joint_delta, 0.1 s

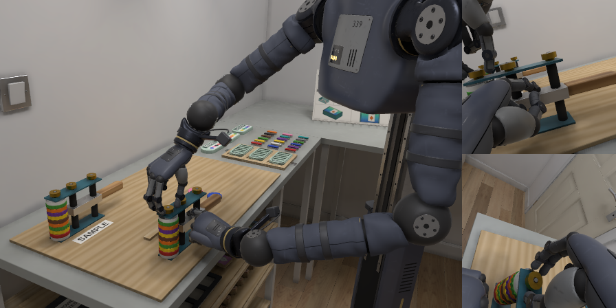R joints 41 29 -69 102 23 -64 45, 506 -40 993, 1 0 -100, 91 42 1, 30, tips 15 24 125, 23 69 125, 6 69 125, -10 41 66, -22 39 59. L joints 3 12 -34 76 103 -33 -75, 416 -58 893, 4 -69 -72, -64 54 -54, 0, tips 33 -78 94, 29 -110 122, 6 -40 64, -10 -37 59, -22 -38 54. Torso joints 909. Camera 623 767 1423, -29 -89 -35, -96 29 4

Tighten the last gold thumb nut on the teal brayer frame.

R509502506512512484497501t500499499i500499500m500499500r500500500l500500500 L509505483490477513529500t500500500i494525505m500500500r500500500l501501500
